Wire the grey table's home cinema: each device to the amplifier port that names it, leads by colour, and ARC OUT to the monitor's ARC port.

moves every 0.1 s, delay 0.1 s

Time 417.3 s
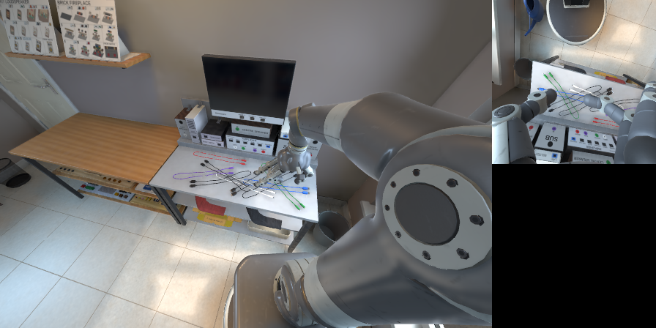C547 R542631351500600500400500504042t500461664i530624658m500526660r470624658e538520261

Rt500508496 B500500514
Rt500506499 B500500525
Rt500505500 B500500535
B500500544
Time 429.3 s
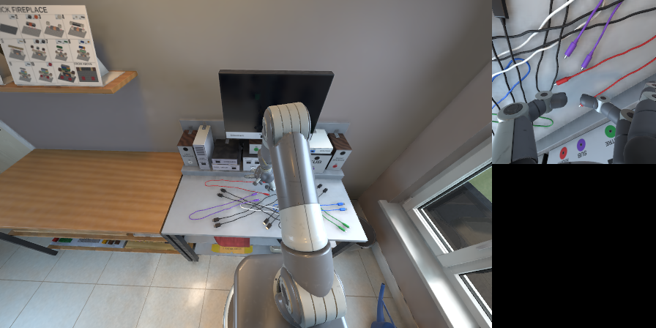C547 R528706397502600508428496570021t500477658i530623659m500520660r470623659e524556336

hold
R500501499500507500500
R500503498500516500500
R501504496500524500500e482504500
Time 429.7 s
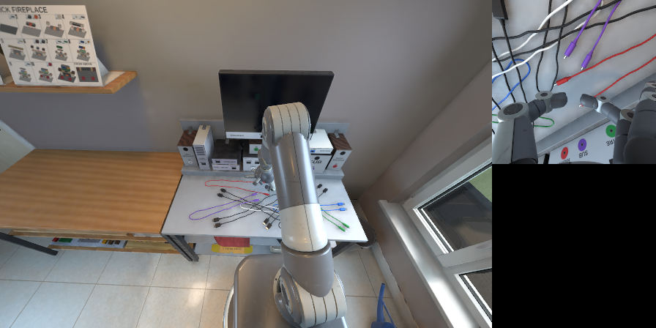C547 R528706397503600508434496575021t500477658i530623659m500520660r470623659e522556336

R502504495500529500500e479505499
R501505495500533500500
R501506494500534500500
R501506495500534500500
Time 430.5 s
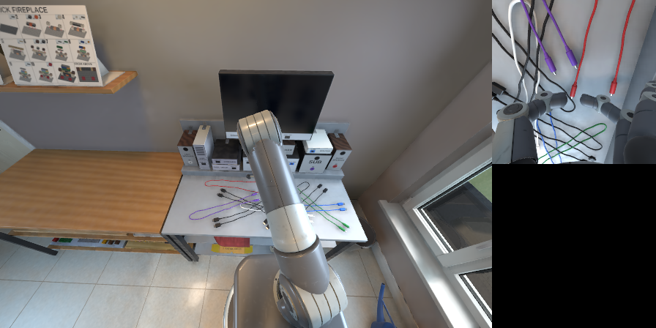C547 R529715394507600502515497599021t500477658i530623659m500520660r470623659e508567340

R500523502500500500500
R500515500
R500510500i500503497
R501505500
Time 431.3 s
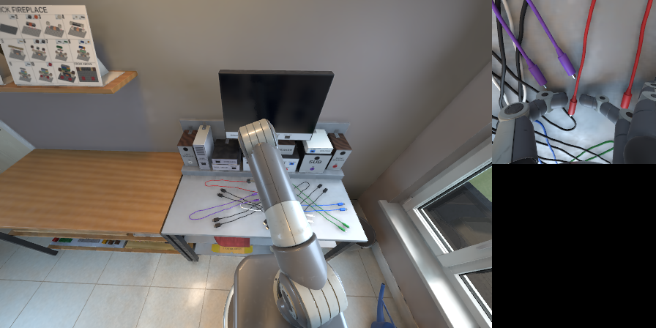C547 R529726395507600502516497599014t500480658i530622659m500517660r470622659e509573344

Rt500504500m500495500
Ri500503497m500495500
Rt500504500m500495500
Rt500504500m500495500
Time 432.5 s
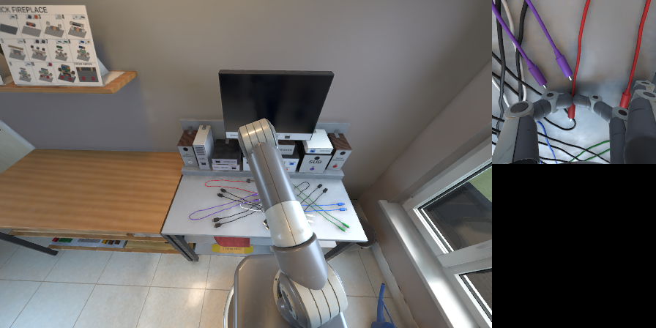C547 R529725395507600503516496599000t500486657i530614666m500508660r470609669e509572343

Rm500485491r500502499
Rt500510494i500495503m500484490
Ri500495503m500483490
Rt500511494i500494504m500483489
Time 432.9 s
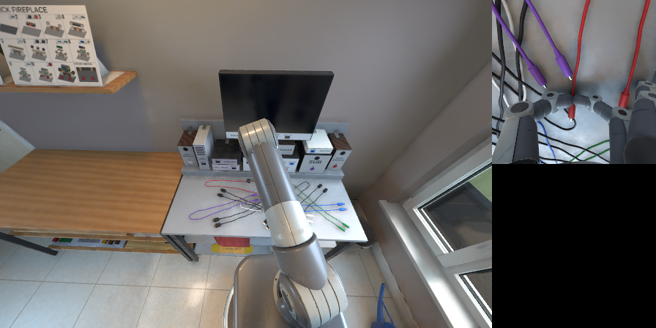C547 R529725395507600503516496599000t500486658i530612667m500508660r470609670e509572343

Rt500512493i500493505m500482488r500501499
hold
R500499499t500513492m500480487
R500493499i500496503m500480486r500501499
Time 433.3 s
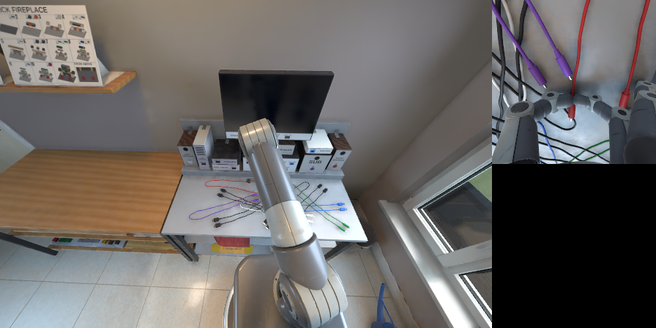C547 R529725395507600503516495599000t500487658i530611668m500508660r470607671e509572343

R503486498
R509479497t500510494m500483490r500502499
R519477491t500507496m500489493r500502498
R532479483m500490494r500503498
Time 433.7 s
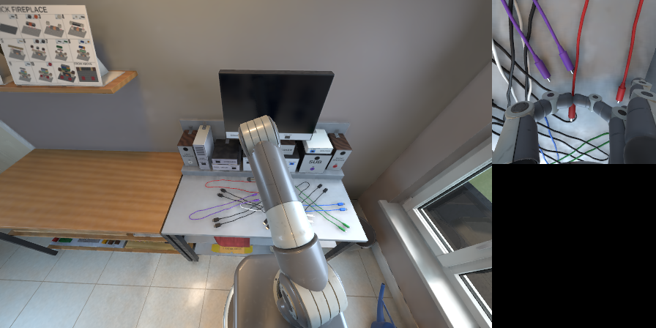C547 R532718394507600503516496599000t500487658i530607671m500508660r470604673e511565340

R541481479r500503498
R545481477499499500500m500489493
R537481483499491500500
R523481497499478500500t500508495m500487492e522484491
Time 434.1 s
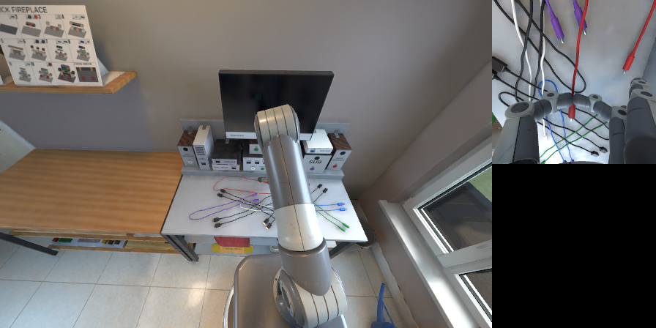C547 R549710384507600503514497599000t500487658i530607671m500508660r470604673e524555335

R513484509499469500500t500510495i500501499m500485491
R510489515499466500500t500511494m500483489
R512495517500466500500t500512493m500481488
R513498518500466500500t500513492m500479486
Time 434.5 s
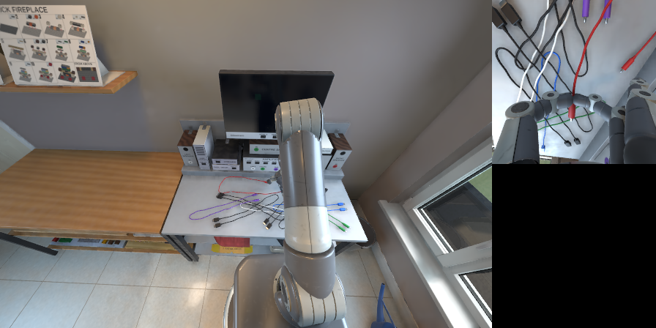C547 R556704388505600505467497594000t500487658i530605672m500508661r470604673e535552334

R512500518499466500500
R511502519499467500500
R511503520500467500500
R511503520501466500500
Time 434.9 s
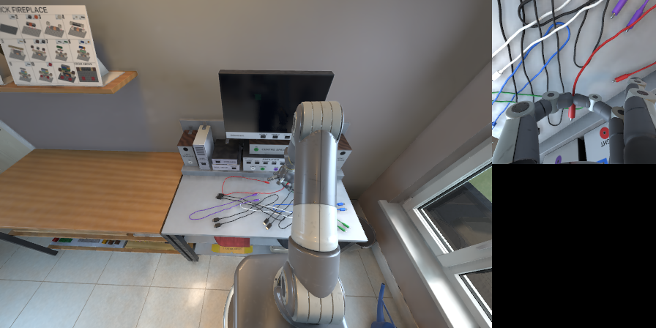C547 R561704396502600505424498565000t500487658i530604673m500508661r470605673e547556336

R510505521500466500500
R509506523500468500500
R507506522501473500500
R505505519501480500500e509514508
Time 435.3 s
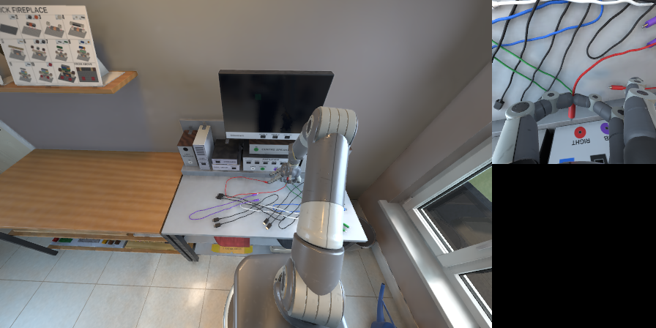C547 R565706406499600506402498520000t500487658i530604673m500508661r470605673e557562339

R502504516500487499500e503512508
R500504513e501510506
R500503510501499500500i500504497m500480487e500507504
R501501504t500509495i500503498m500485491
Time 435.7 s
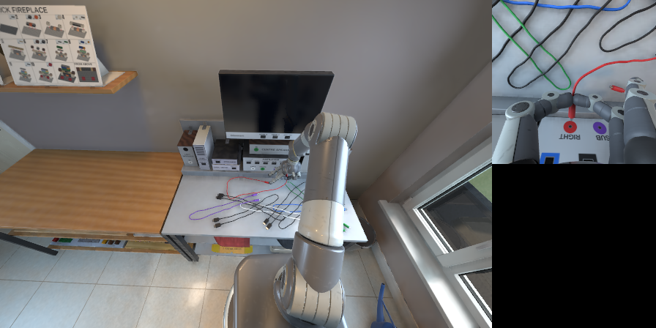C547 R566708412499600506400499504000t500487658i530604673m500508661r470605672e558567342

Rt500507496m500489494
R500500499
Ri500505497
hold
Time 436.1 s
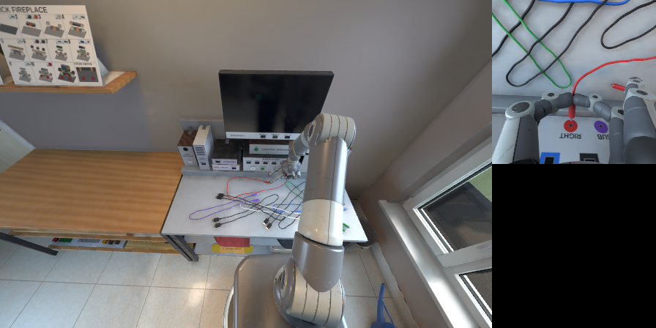C547 R567708413499600506400499504000t500487658i530603674m500508661r470605672e558567342

hold
R501501507499499500500
R501502513499499499500
R501503512
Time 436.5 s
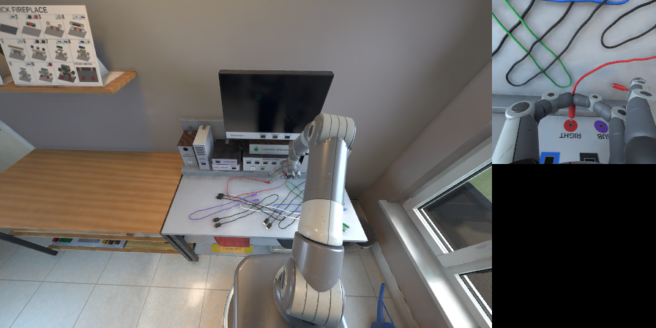C547 R567708415499600506400499503000t500487658i530607671m500508661r470605672e558569344

R500502508
R500502506
R500502506
R500501505500499500500
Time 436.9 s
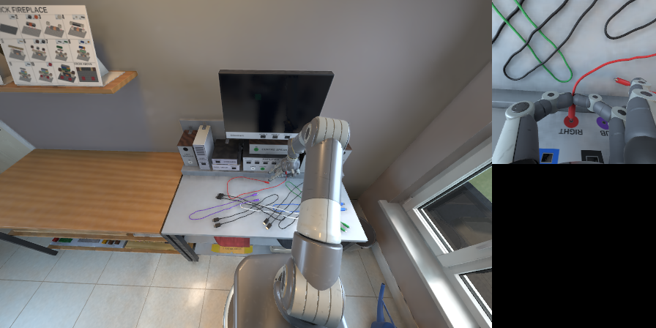C547 R567710419500600505400500503000t500487658i530607671m500508661r470605672e557572345

R500500505
hold
Rm500488493r500503498
Rt500509494m500486491
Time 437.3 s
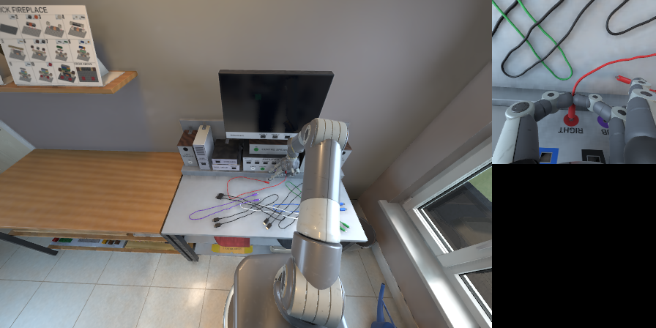C547 R567710420500600505400500502000t500487659i530607671m500508661r470605672e557573346

Rt500510494m500484490
Rt500511493m500483489
Rt500510494m500485490
R500498502t500508495m500487492
R500496502t500507496m500488493
R500492502t500506496m500490494
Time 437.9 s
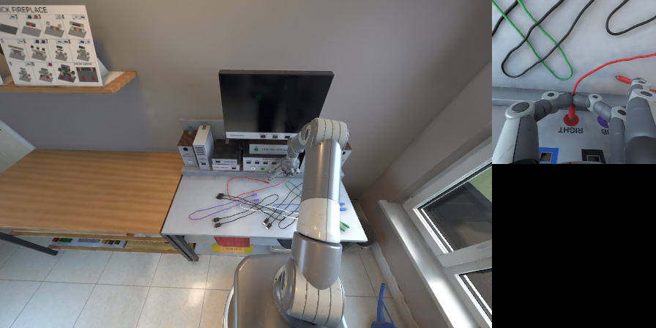C547 R567710420500600505400500502000t500487659i530607671m500508661r470605672e557572346

R500490504t500506497m500491495
R500491506
R500493509t500505496m500492495
R500495512t500505496m500492495
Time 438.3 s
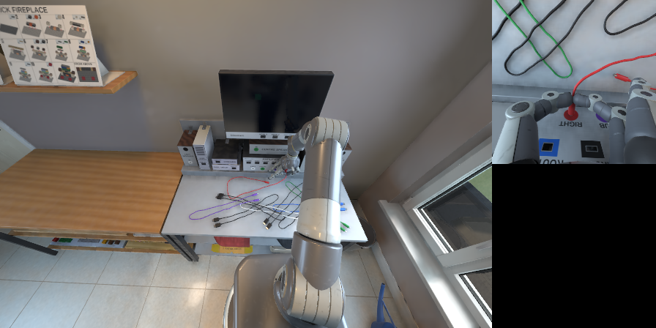C547 R567707421500600505400499502000t500486659i530607671m500509662r470605672e557572345

R500496514i500501499
R500496516t500506497r500503498
R500496516i500502499r500503498
Rm500493496r500503498
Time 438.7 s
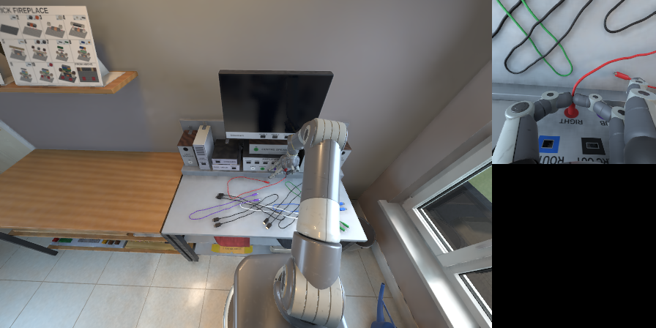C546 R567707423499600504400499502000t500486659i530605672m500509662r470606672e557573347

Ri500505497r500504497
hold
Rt500504498m500494497r500502499
R500497512t500501499i500499501m500498499
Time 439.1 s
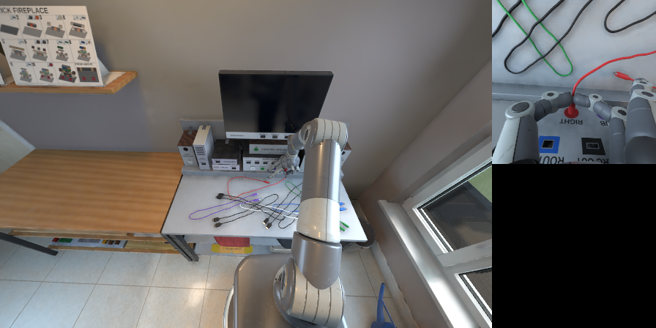C546 R567707423499600504400499502000t500486660i530609670m500509662r470606671e557573347

R500498508501500500500t500499500m500501500r500500501
R500499504500500500500t500497500m500502500
R500500502499500500500t500496500m500504500r500498501
R501500501t500495500m500505500r500498501
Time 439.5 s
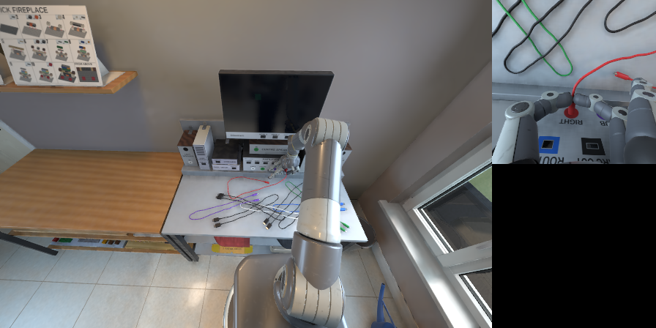C547 R567707422499600504400499502002t500485659i530608670m500510662r470605672e558572346

R501498500t500492499i500508494m500508499r500507496
R501490496i500512491m500506499r500516488
R499481490499502500500t500499499i500513490m500503499r500516488
R495477478498508498500t500498499i500509492m500505499r500514489
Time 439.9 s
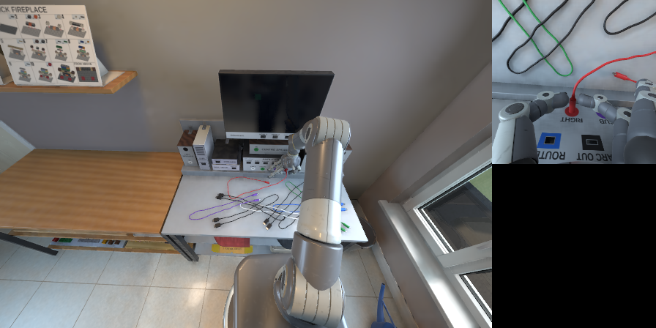C547 R567703419499600504400499503016t500478658i530618663m500517661r470616664e557568343

R490479467495515497500i500506495r500508493
R480486465492523496500i500504496m500503500
R473494467489530495500r500502498
R469501472487533496500i500504496
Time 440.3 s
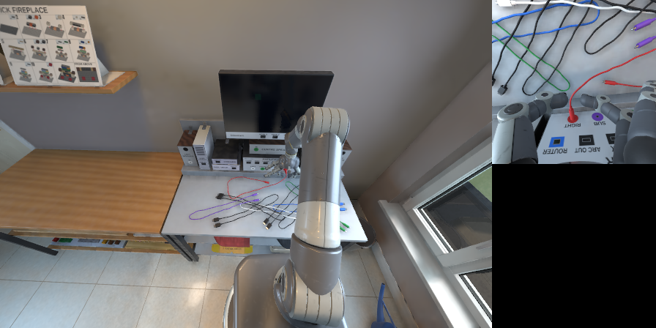C547 R559696405504600493407507535020t500478657i530621660m500520660r470624657e545559339

R468506475487533497500i500505496
R469512479487532498500
R469516483487531500500i500504496
R472520488488529502500i500501499e491525516
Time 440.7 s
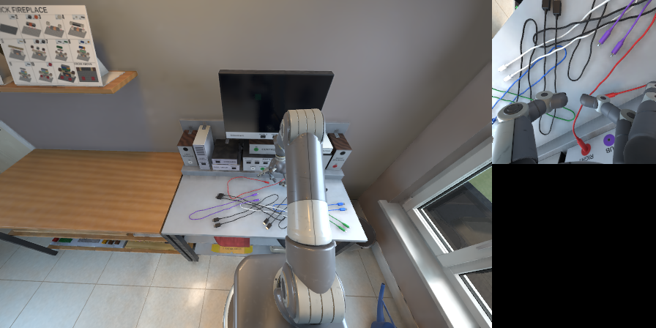C547 R545701395498596473435519574020t500477657i530625657m500520660r470624657e536565344

R478523493490525503500
R488524498494516502500
R497522501497508501500
R500519501
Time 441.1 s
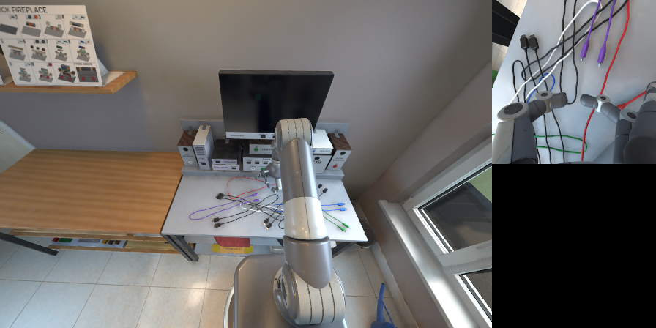C547 R539711393488593465456527586020t500477657i530625657m500520660r470624657e536576350

R500516499
R500511490
R501505481
R501500477
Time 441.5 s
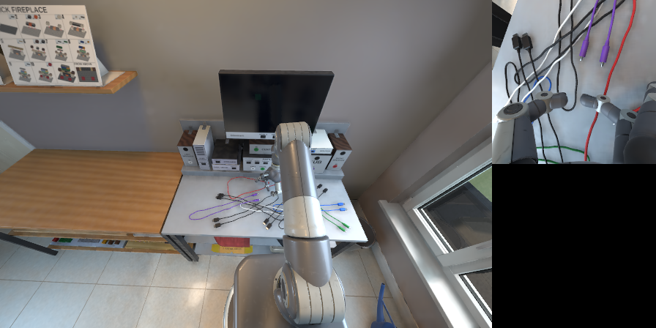C547 R539716389487593465456527586020t500477657i530625657m500520660r470625657e536577350

R501499476
R502500476
R501500476
R501500476
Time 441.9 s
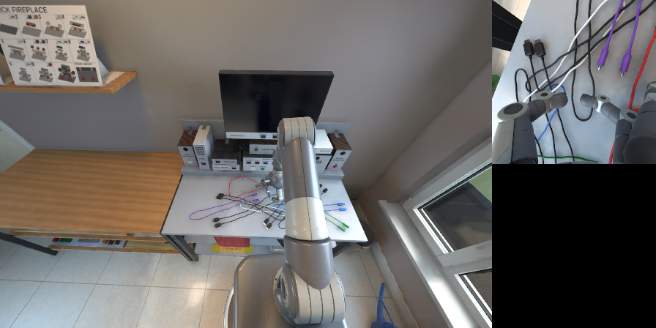C547 R539716377487593465456526586020t500477657i530625657m500520660r470625657e537571347

R501499475
R501500475
R501500476
R501500475
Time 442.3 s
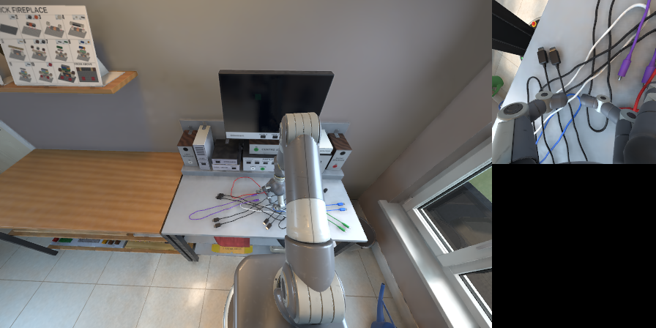C547 R539716368487593465456526586020t500477657i530625657m500520660r470625656e538566344

R500497477
R500486487
R499474501501502500500
R496472515505512498500
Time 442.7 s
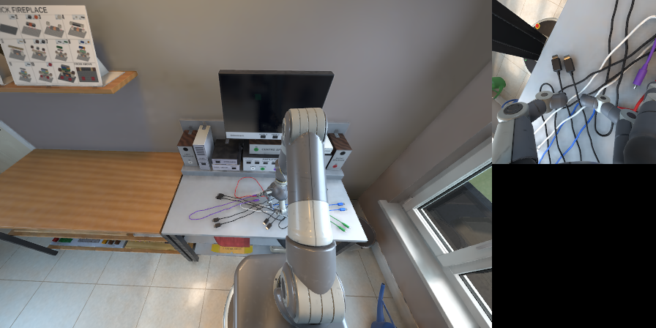C547 R539710362487593467457525587020t500477658i530625657m500520660r470625657e538559339

R493477525509522494500e487479483
R491485532511528492500e478485486
R488492537512530490500e472492491
R488497540511530488500e464500495
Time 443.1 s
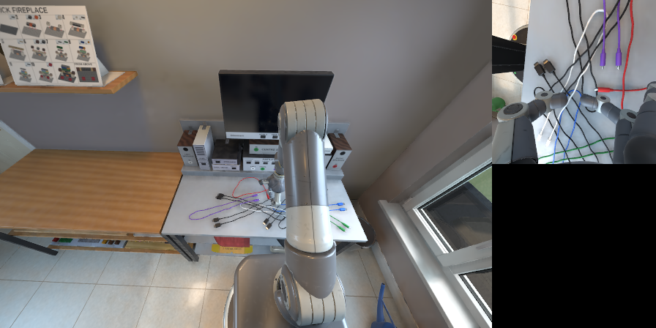C547 R536703376489598487498513599020t500477658i530625657m500520660r470625657e529552334

R488500540509529487500
R489503535507527488500
R490505530506522489500
R494508518504514492500
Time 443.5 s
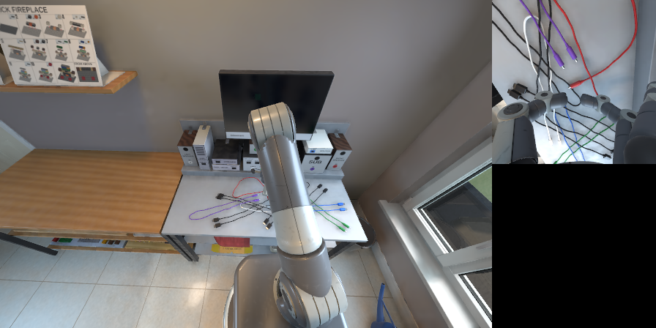C547 R531704392504600499539500592020t500477658i530625657m500520660r470625657e511558334

R497510507502506496500
R500507502
hold
hold
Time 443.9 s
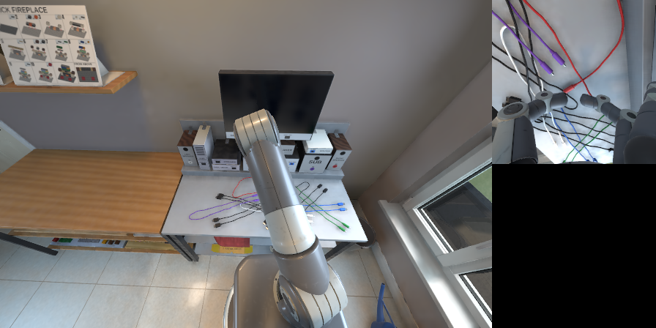C547 R531707394507600500544497590020t500477658i530625657m500520660r470625657e506561335

hold
hold
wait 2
R502500499500508500500
R504500499500516500500
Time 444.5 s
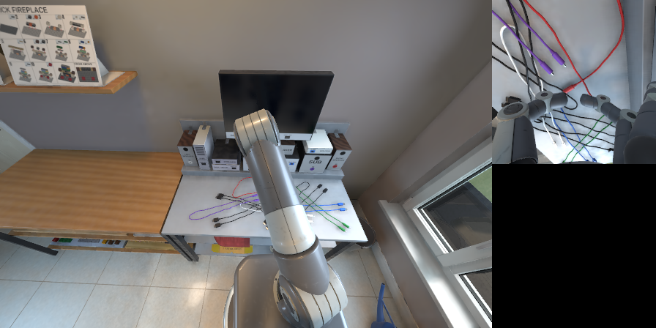C547 R531707394507600500545497589020t500477658i530625657m500520660r470625657e506561335

R504501499500523500500
R505502498500529500500
R506502497500533500500
R506502497499534500500
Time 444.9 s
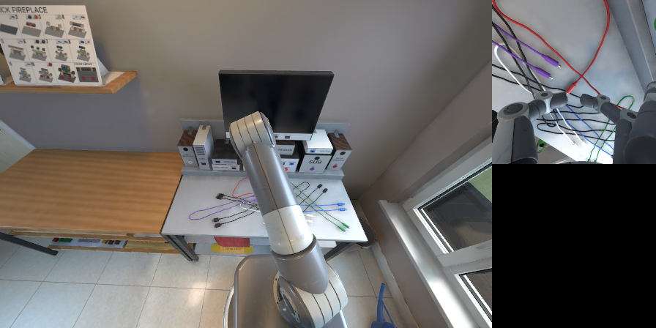C547 R533707393507600497576497565020t500477658i530625657m500520660r470625657e502564336

R506507498499534500500
R505514500500533500500
R503524502500525500500
R501532503500515499500
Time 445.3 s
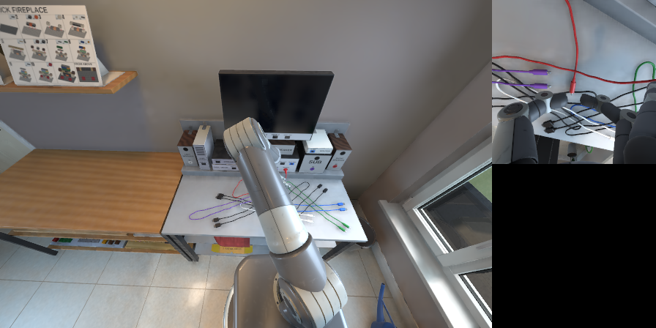C547 R535712393504600493598497520020t500477658i530625657m500520660r470625657e499572339

R500530503500508499500e495525511
R500523501501503500500e498517508
R501515500e500510505
R501510499
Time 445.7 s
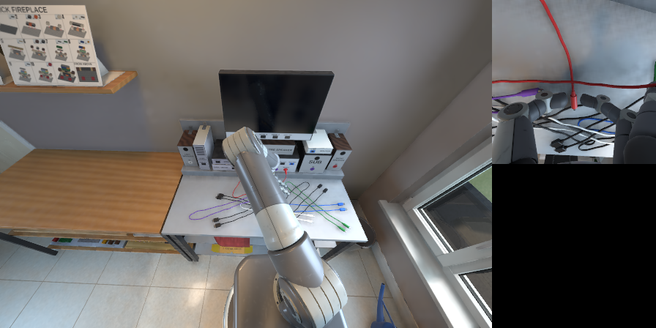C547 R535724394504600493600496509020t500477658i530625657m500520660r470625657e498581343

R500505500
R500502500500500500500t500504501m500495500
R500500500t500505501
Rt500505500m500495500
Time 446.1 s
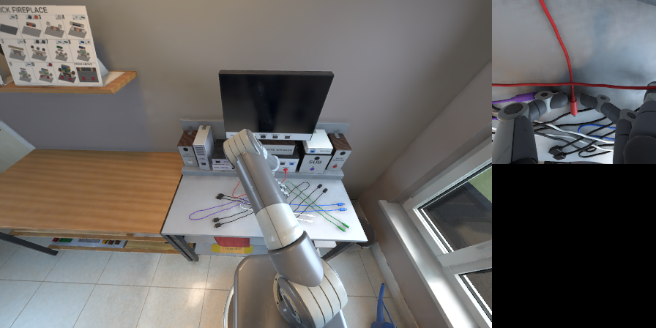C547 R535726394504600493600496509017t500478658i530625657m500519660r470625657e498582344

Rt500504500m500495500
Rt500504500m500495500
Rm500495500
Rt500504500m500494500
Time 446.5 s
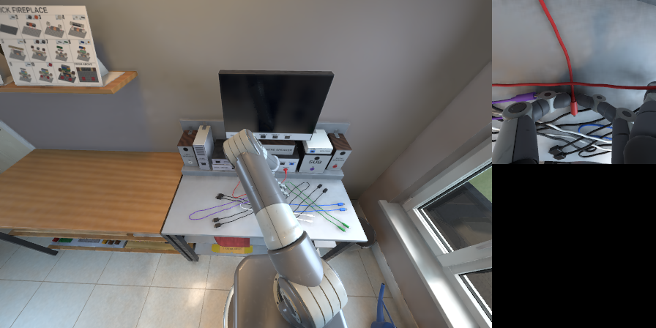C547 R535726394504600493600496509006t500483658i530625657m500513660r470625657e498582344

Rt500500499m500499499
Rt500503498i500497502m500494497r500497503
Rt500504498i500495504m500494497r500495505
Rt500504498i500494505m500494497r500493506
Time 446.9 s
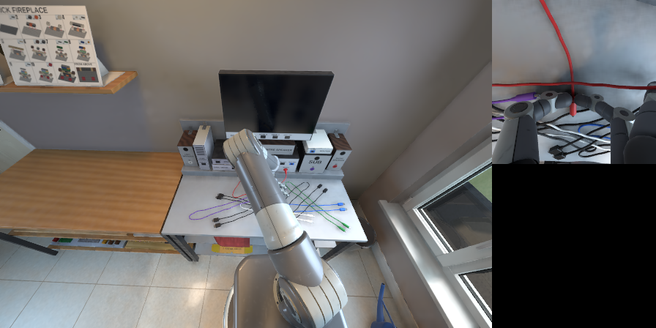C547 R535726394504600493600496509002t500485658i530623658m500510660r470624658e498582344

Ri500493505r500494505
Rt500504498i500492506m500494497r500495504
Rt500504498i500492506r500493505
Rt500505498i500493505m500493496r500492505
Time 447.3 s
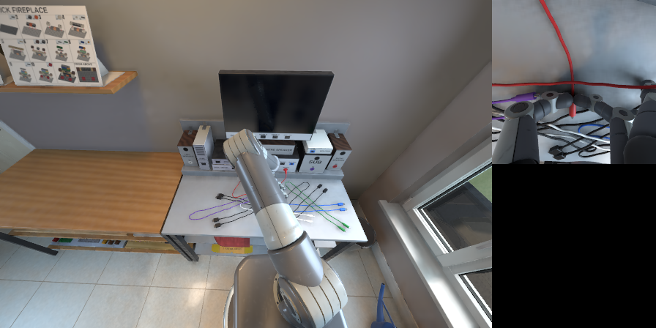C547 R535726394504600493600496509000t500486658i530615664m500509660r470617664e498582344

Rt500505497i500492505m500492495r500493505
Rt500506497i500492505m500491495r500492505
Ri500492505m500490495r500492505
R499500499m500489494r500494504
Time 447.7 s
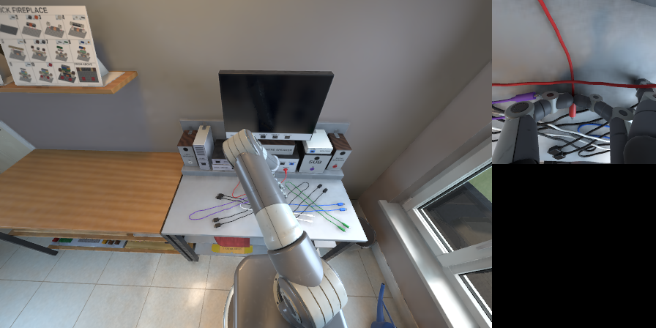C547 R536726394505600493600496509000t500486658i530610668m500509660r470611668e497582344

R499496499t500507496r500495503
R499489499m500488493
R502481496500496502500t500508495m500487492
R505475492500491502500t500507496i500496502m500488493r500495502
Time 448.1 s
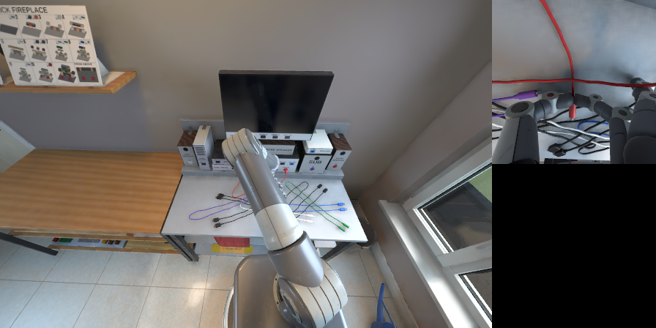C547 R535722393505600493599496510000t500487658i530605671m500508660r470606671e498578342

R510472483499481502500i500493503m500489494r500494503
R516473476499472502500t500508496i500493504m500487493r500493504
R523475481498468502500t500509495i500494503m500485491r500494503
R529478491498467501500t500510494m500484489
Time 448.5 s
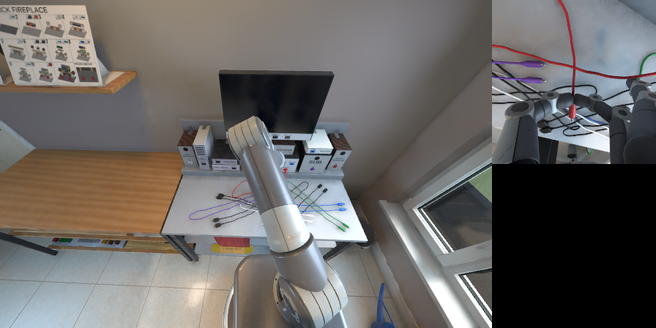C547 R541710385504600494591499542000t500487658i530599674m500508660r470600674e507563337

R538485501498466500500t500511494m500482489
R545491505498466499500t500512493m500482488
R550494507498466499500i500501500m500481488r500501500
R550495507498467499500m500480487
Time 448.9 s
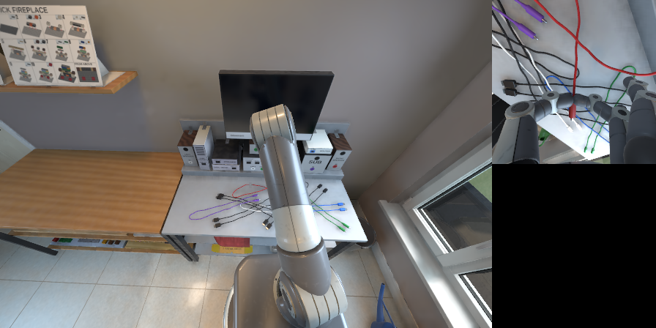C547 R562704386507600495551501586000t500487658i530596675m500508661r470596675e523558337

R549496507499467499500t500513492i500500501m500479486r500499500
R548497507500467499500
R548498508500467498500
R548499508500466498500
